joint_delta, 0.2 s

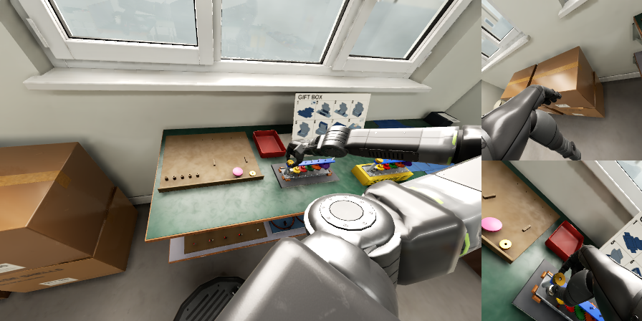R joints 65 128 -88 127 57 -28 52, 251 -555 96, 0 -1 -100, 89 -45 0, 11, tips 15 29 124, 15 65 125, 7 45 63, -10 43 56, -22 42 51. L joints 111 66 -84 128 72 -83 63, 450 241 249, 0 0 -100, -100 0 0, 96, tips 15 12 123, 21 -106 124, 4 -106 125, -13 -107 122, -28 -104 102. Torso joints 195. Base. Head -46 41. Camera 121 -61 559, 42 -54 -73, -71 -70 10

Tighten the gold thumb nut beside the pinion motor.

R589460483549387261773489t501508498i501490497m500500501r500499500l500500500 B500500500
